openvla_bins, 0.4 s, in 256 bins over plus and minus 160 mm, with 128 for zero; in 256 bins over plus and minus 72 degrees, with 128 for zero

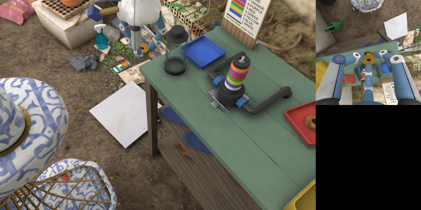R -38 -134 593, 0 58 82, 16 -81 57, 25, tips 0 -19 146, 18 11 146, -19 11 146. Base. Camera 1499, 0 -57 -82

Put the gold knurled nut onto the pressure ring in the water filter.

128 128 128 128 128 128 19 128 128 128 128 128 128 128 128 128 192 114 128
